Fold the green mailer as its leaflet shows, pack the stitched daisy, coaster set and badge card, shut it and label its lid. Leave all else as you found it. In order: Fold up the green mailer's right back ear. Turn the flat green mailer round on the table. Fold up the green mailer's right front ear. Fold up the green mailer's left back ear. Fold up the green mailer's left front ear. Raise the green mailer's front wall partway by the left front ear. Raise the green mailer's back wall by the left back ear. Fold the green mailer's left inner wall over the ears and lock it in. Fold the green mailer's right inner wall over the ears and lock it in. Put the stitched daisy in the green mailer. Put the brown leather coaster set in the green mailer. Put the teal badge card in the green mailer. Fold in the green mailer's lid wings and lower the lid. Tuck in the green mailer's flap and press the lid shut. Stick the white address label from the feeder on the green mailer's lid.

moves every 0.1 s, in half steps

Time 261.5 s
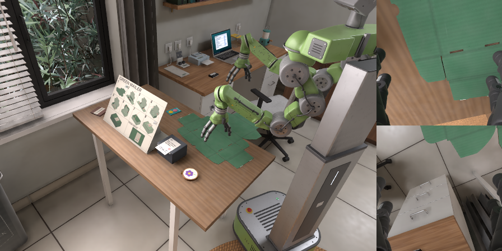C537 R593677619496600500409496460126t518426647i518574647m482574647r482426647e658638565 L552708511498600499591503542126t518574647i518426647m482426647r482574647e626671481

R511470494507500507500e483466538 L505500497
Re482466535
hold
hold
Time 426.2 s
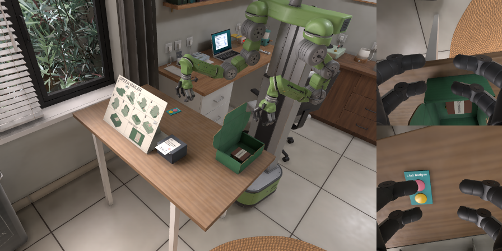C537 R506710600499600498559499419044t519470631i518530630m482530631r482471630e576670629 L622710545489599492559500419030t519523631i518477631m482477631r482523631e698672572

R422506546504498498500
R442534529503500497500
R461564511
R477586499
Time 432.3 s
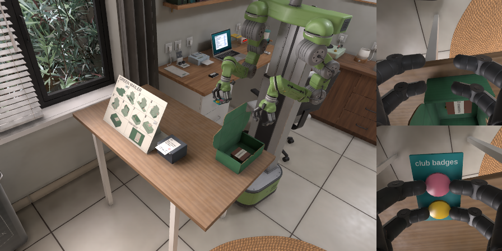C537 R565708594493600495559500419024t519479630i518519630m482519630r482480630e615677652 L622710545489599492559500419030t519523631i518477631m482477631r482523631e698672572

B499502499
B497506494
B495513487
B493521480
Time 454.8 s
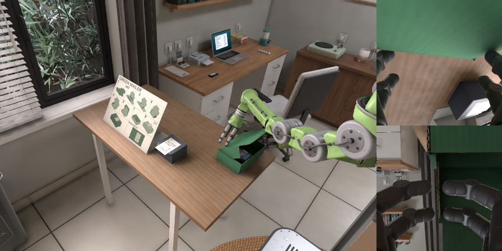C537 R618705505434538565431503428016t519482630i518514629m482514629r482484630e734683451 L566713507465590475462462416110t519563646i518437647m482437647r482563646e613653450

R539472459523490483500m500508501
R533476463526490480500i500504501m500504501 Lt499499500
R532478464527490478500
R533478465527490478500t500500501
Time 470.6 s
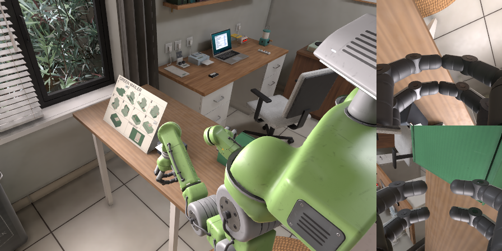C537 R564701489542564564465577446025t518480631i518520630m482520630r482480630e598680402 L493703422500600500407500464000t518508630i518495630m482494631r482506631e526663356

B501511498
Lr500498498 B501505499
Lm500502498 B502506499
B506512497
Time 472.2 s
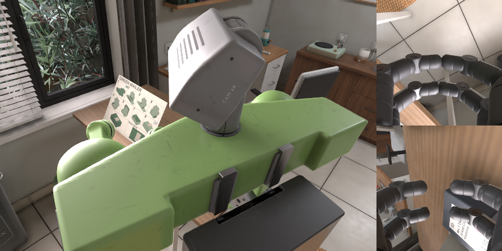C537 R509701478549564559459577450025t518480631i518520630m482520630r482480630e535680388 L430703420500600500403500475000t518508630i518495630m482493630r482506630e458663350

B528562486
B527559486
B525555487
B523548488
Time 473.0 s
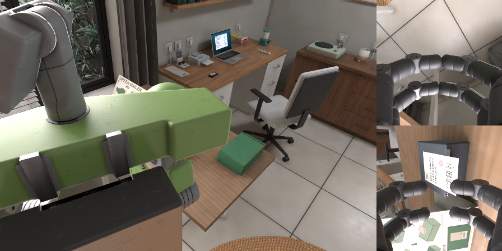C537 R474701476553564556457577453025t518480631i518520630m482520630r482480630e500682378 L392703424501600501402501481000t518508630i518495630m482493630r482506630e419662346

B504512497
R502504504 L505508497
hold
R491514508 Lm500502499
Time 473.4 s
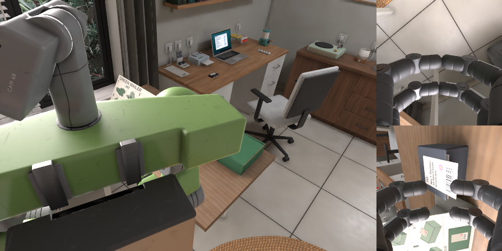C537 R476701474552564556455577454025t518480631i518520630m482520630r482480630e496681379 L393702422500600500402500482000t518508630i518495630m482493630r482506630e415662347

hold
Le476484530
R504504498
hold
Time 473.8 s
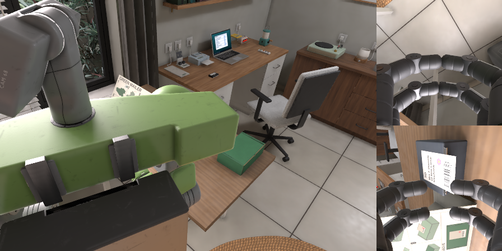C537 R473701475553564556456577453025t518480631i518520630m482520630r482480630e496681379 L391703423501600500402501481000t518508630i518495630m482493630r482506630e415661347

hold
hold
hold
R506518502511500491500 L504500496
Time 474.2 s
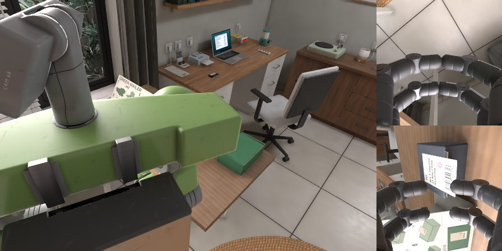C537 R475701475553563556456577454025t518480631i518520630m482520630r482480630e496681379 L392702423500600500402500482000t518508630i518495630m482493630r482506630e415661347

R506536508521500479500 L501500496500500500500
R508548512525500474500
R507548514525500474500
R509548514527498476500
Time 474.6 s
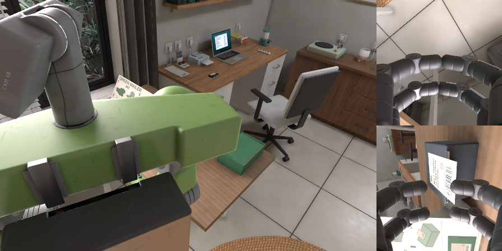C537 R475709478563541566472591470025t518480631i518520630m482520630r482480630e496684377 L391702422500600501402500482000t518508630i518495630m482493630r482506630e415661347

R512548513527498476500t500503500i500498500m500498500r500503500 L507502498r500499499
R516544512527498476500t500502499i500498499m500498499r500503499
R518540513523498477500t500504498i500495498m500494498r500506498
R524532518513498488500t500499500i500500501m500500501r500501500 Lr500498499
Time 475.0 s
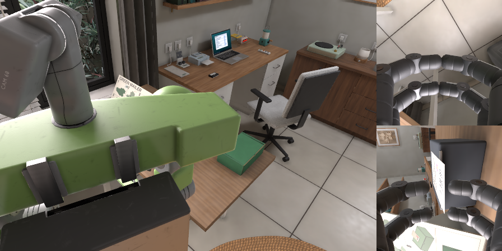C537 R478717481567518572488598487018t518483629i518517629m482516629r482484629e494686379 L392702423500600501402500482000t518508630i518495630m482493630r482507630e415661347

R527520524t500501500i500498500m500498500r500502500
R527512521500500500500t500500501i500499501m500499501r500501501
R521508516t500504501i500496501m500496501r500504501
R513504509t500504501i500496501m500496501r500504501
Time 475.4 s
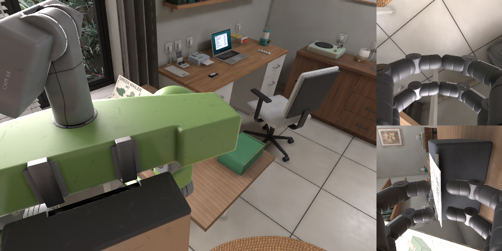C537 R481718486568517572488599488015t518485631i518515631m482515631r482486631e493685381 L392702423500600501402500482000t518508630i518495630m482493630r482507630e415661347

Rt500505500i500495500m500495500r500505500
Rt500504500i500495500m500495500r500505500
Rt500504500i500495500m500495500r500505500
Rt500504500i500495500m500495500r500505500
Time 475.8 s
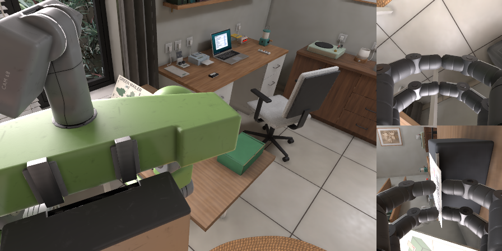C537 R482718486567517572488599488004t518490631i518509631m482509631r482492631e493685381 L392702423500600501402500482000t518508630i518495630m482493630r482507630e415661347

R507502498t500504500i500495500m500495500r500505500
R504496496t500504500i500495500m500496500
R501490493i500499499m500499499r500501499
R498488490t500501498i500496497m500496496r500504497 Lr500497499
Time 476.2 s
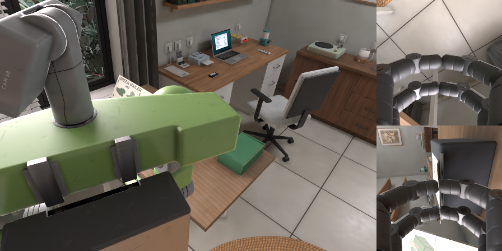C537 R481717485568517572488598487000t518493631i518507632m482507632r482493631e494685381 L392702423500600501402500482000t518508630i518495630m482493630r482507630e415661347

R495486488t500502497i500493495m500492494r500507495
R490474484t500503496i500491494m500491494r500509494
R486462482m500492495r500508495
R482456478t500504498i500494496
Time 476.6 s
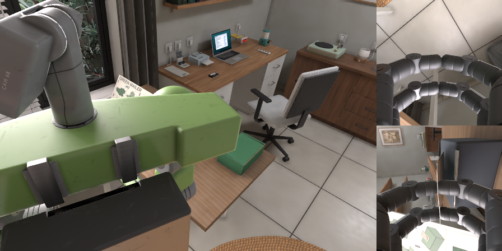C537 R478710482567517572488598487000t518493629i518505630m482506630r482494630e494685378 L392702422500600501402500482000t518508630i518495630m482493630r482506630e415661347

R483450477m500492496
R489436482
R495426490
R503452497
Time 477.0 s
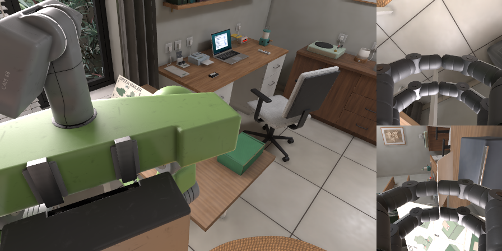C537 R474695478567518572488598487000t518493630i518505630m482506630r482494630e495685376 L392702423500600501402500482000t518508630i518495630m482493630r482506630e415661347

R506486500
hold
hold
R506504500 Lr500498499
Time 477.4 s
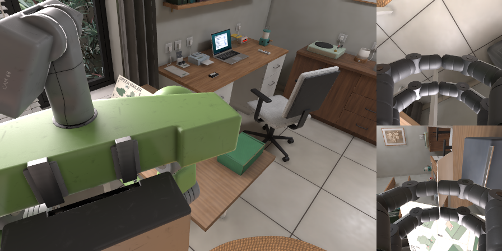C537 R475695478567517572488598487000t518493630i518505630m482506630r482494630e495684376 L392702423500600501402500482000t518508630i518495630m482493630r482506630e415661347

hold
R508504499
R511504499
hold
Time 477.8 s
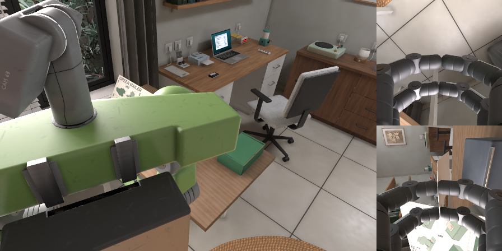C537 R475694478567517572488599487000t518493630i518505630m482506630r482494630e495684376 L392702423500600501402500482000t518508630i518495630m482493630r482506630e415661347

hold
hold
B499498501
B497492502
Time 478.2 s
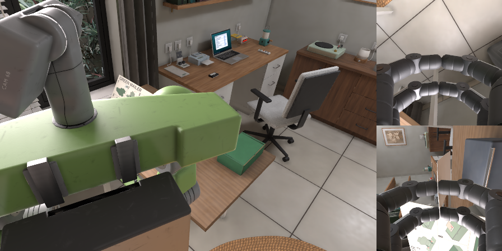C537 R475694478567517572488599487000t518493630i518505630m482506630r482494630e496685376 L392702422500600501402500481000t518508630i518495630m482493630r482506630e415661347

B494483504
B490474506
B487465508
B484458510
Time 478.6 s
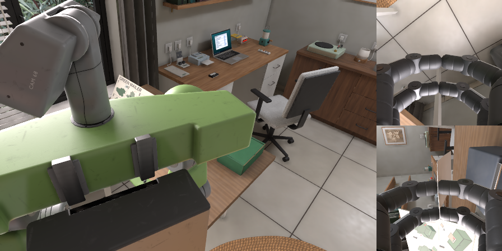C537 R485694479566517573489599487000t518493630i518505630m482506630r482494630e506685376 L402702422501600501402501480000t518508630i518495630m482493630r482506630e426661346

B482451511
B479446512
R506508502 L506506500 B477442513
B476439514
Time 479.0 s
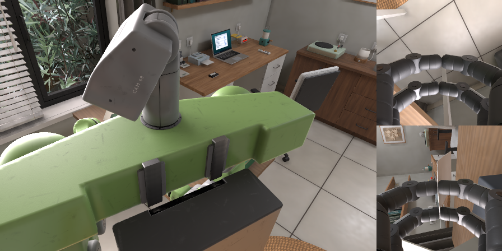C537 R507694481563518575488598487000t518493630i518505630m482506630r482494630e527685380 L426701421499600501403499476000t518508630i518495630m482493630r482506630e448661347

B471433514
R468510512 L468518509 B469430514
R454510513498498496500 B473433514
L468514509 B476437514
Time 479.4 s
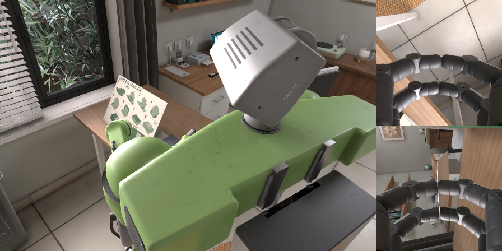C537 R529695486560517578490599486000t518493630i518505630m482506630r482494630e549683389 L451703422500600500404500472000t518508630i518495630m482493630r482506630e475662352

B477439513
B477441513
B477443512
B479448511
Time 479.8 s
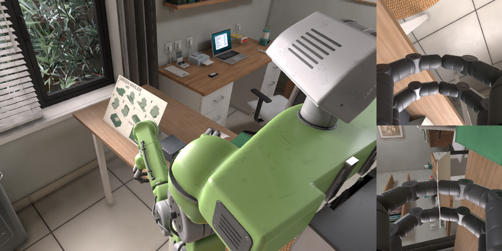C537 R550694490557517581490598486000t518493630i518505630m482506630r482494630e574683394 L475702423500600500405500468000t518508630i518495630m482493630r482506630e501662354

B482455510
B485462509
B488469507
B491477505
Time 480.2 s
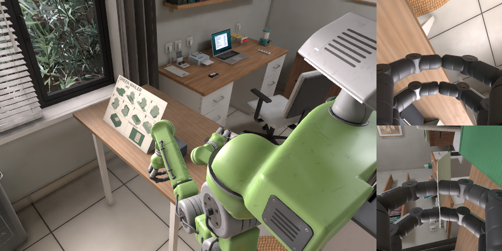C537 R562695493555517582490598486000t518493630i518505630m482506630r482494630e590683399 L488702425500600500406500466000t518508630i518495630m482493630r482506630e518662357

B494486503
B497494501
B499495501
B500489502
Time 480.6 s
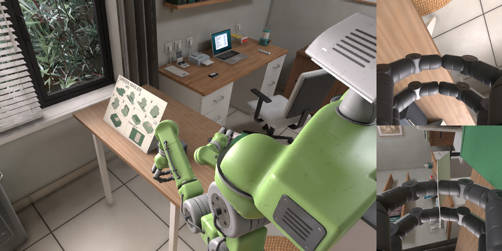C537 R564694494554517582491599486000t518493630i518505630m482506630r482494630e594683400 L491702425500600500406500466000t518508630i518495630m482493630r482506630e522662357

B500481504
B499473505
B499465507
B499459508
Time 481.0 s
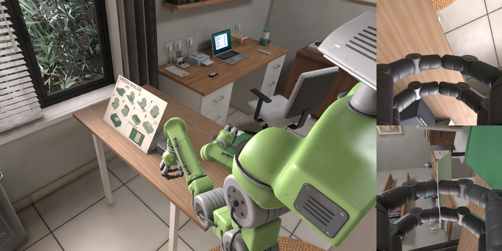C537 R572695501553517583491599486000t518493630i518505630m482506630r482494630e602683406 L500702431500600500407500464000t518508630i518495630m482493630r482506630e531662362

B499453510
B499448511
B499443512
B499439512
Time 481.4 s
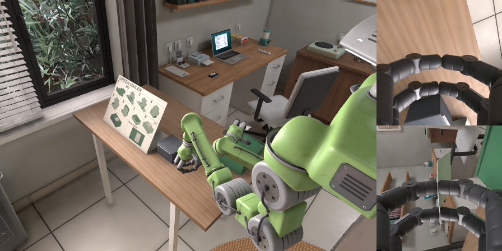C537 R585695513550517585491599485000t518493630i518505630m482506630r482494630e618683419 L516702441500600500408500461000t518508630i518495630m482493630r482506630e548662373

B499436512
B500434513
B500433514
B499433514
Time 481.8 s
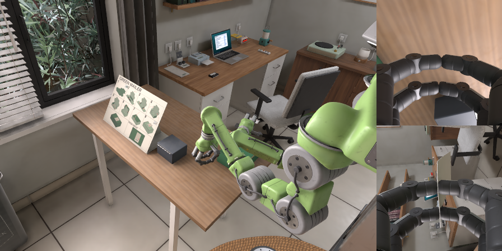C537 R602695529547517587492598485000t518493630i518505630m482506630r482494630e637683436 L535702454500600500410500457000t518508630i518495630m482493630r482506630e569662388

B499434513
B499436513
B499438513
B499441512
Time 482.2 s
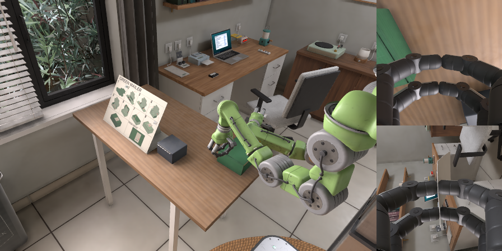C537 R617695545543517588492598484000t518493630i518505630m482506630r482494630e656683453 L553702468500600500411500454000t518508630i518495630m482493630r482506630e590662403

B499447510
Lr500499499 B499452509
B499458509
B499464508
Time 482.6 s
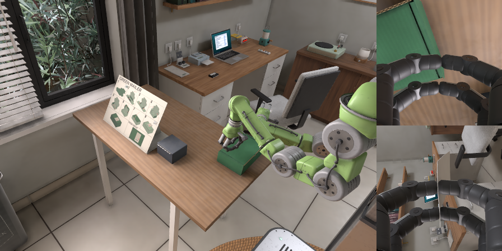C537 R627695558541517590493598484000t518493630i518505630m482506630r482494630e670683467 L565702478500600500413500452000t518508630i518495630m482493630r482507630e605662415

Lr500498499 B499472506
B500480504
B500488502
Rt500503499m500492495
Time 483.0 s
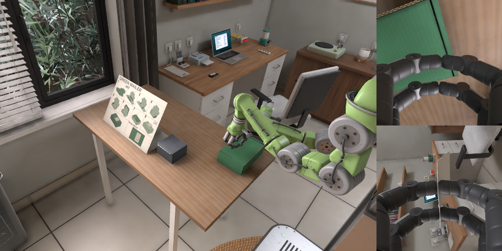C537 R631695562540518590493598484000t518493630i518505630m482506630r482494630e676683474 L570702482500600500413500451000t518508630i518495630m482493630r482507630e612662420

hold
R498500496
hold
hold
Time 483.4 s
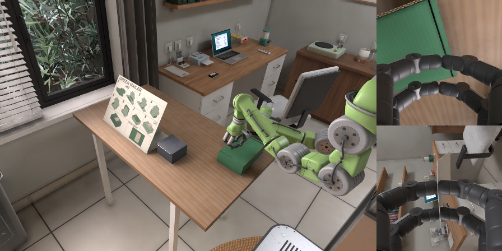C537 R631695562540517590493598484000t518493630i518505630m482506630r482494630e676683474 L570702482500600500413500451000t518508630i518495630m482493630r482507630e612662420

R500502497500498500500
R491504476499484499500
R480506453497470500500
R475504438497464500500
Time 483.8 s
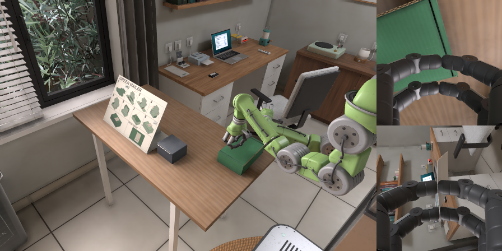C537 R628695555527519594495598482000t518493630i518505630m482506630r482494630e681685470 L570702482500600500413500451000t518508630i518495630m482493630r482507630e612662420

R473504434496462499500 Lr500497499
R470504434496462499500
R469504433496462499500
R467504431496460499500
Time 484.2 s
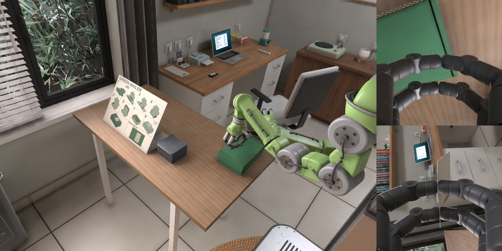C537 R621696541500522598502598478000t518493630i518505630m482506630r482494630e694686464 L570702482500600500413500451000t518508630i518495630m482493630r482506630e612662420

R467502428496460499500
R467502428497462500500
R467502428497462500500
R466502430496462499500
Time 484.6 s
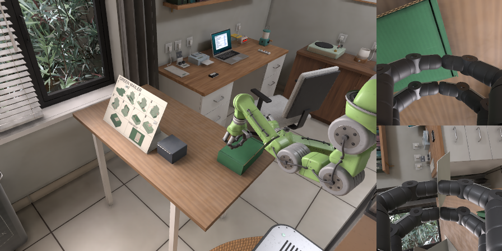C537 R613696526473525593509597477000t518493630i518505630m482506630r482494630e705686462 L570702482500600500413500451000t518508630i518495630m482493630r482506630e612662420

R466502430496460499500
R466504430494460500500
R466506430494460500500
R467512431496462499500
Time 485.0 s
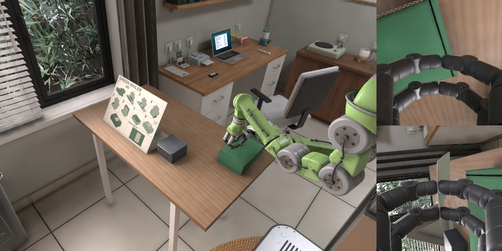C537 R605696510449528581516596477000t518493630i518505630m482506630r482494630e713685463 L570702482500600500413500451000t518508630i518495630m482493630r482506630e612662420

R467522431496460499500 Lr500498499
R466528433496460499500
R469530438496464499500
R479520460497476500500
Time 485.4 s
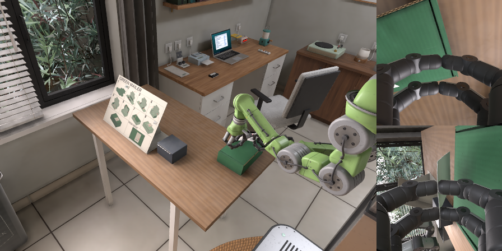C537 R598701497430531565523595479000t518493630i518505630m482506630r482494630e718685465 L570702482500600500413500451000t518508630i518495630m482493630r482506630e612662420

hold
hold
hold
hold
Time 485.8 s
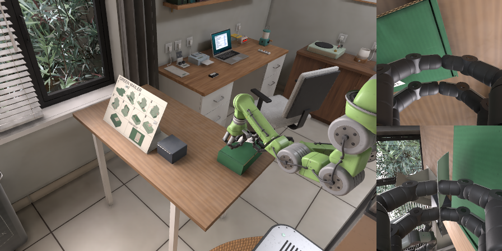C537 R598701496429531563523595479000t518493630i518505630m482506630r482494630e719685465 L570702482500600500413500451000t518508630i518495630m482493630r482506630e612662420

hold
R499504499
hold
hold
hold
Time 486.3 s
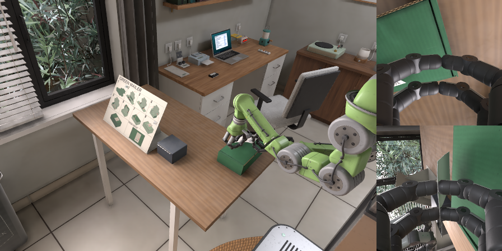C537 R598702496429531563523595479000t518493630i518505630m482506630r482494630e719685465 L570702482500600500413500451000t518508630i518495630m482493630r482506630e612662420

R496516504493498493500 L501514523499514504500
R492530509486496485500 L501526544498530506500
R492534509483498483500 L502532555498538509500
R493528505485498484500 L502534558498538509500
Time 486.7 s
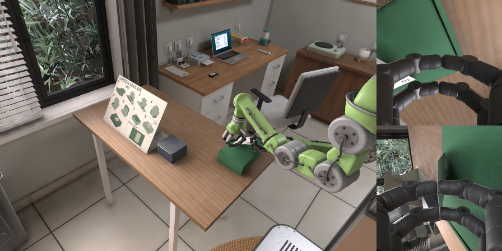C537 R596707497431541559531591473000t518493630i518505630m482506630r482494630e717685464 L570706489496600499406496466000t518508630i518495630m482493630r482506630e611662425

R497516500491500489500 L509534556499536510500
L518536556499536510500
L533540559501536508500
L542542558502534507500
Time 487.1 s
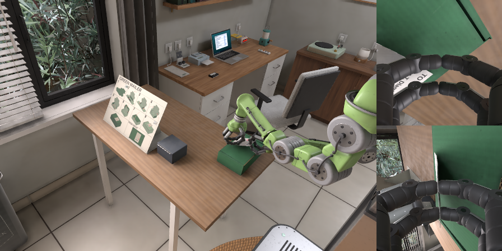C537 R596708497433547558536588469000t518493630i518505630m482506630r482494630e715685463 L573713501490599498401490492000t518508630i518495630m482493630r482506630e612663433

L531538538502520504500
Ri500495497m500494496r500506497 L512532513503508503500
Rt500501499i500498499m500498499r500502499 L501518501
Rt500499500i500501500m500501500r500499500 L501508499
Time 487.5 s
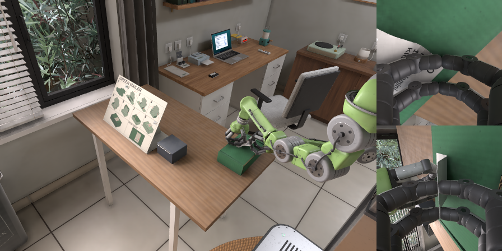C537 R596709497433547558536588469000t518493630i518506630m482506630r482494630e715685463 L577719506488599500401488501000t518508630i518495630m482493630r482506630e613665435

Rt500498500i500501500r500499500
Rt500498500i500502500m500502500r500498500
Rt500497500m500503500r500497500
Rt500495500i500507500m500507500r500493500
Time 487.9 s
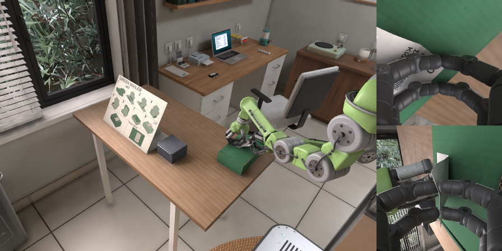C537 R596708497433547558536588469001t518491630i518508631m482508630r482492631e715685463 L577719506488599501401488501000t518508630i518495630m482494630r482506630e613665435

Rt500489501i500512500m500514500r500488500 Lm500501499
Rt500485500i500516500m500520499r500485500
Rt500487501i500515500m500522499r500486500 Lr500499499
Rm500517499
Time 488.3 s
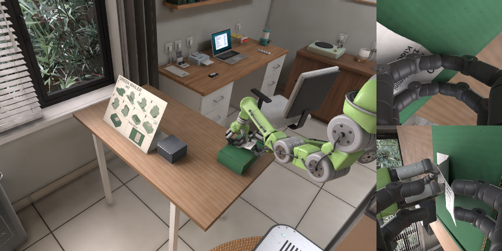C537 R596708497433547558536588469033t518475631i518523631m482527630r482477631e715685463 L577719506488599501401488501000t518508630i518496630m482493629r482506630e613665435

Rm500511499r500495500
Lt500497498i500505497m500505498r500495497
Rt500500499m500504500 Lt500495497i500508496m500508497r500492496
Rm500502501 Lm500508496r500491496
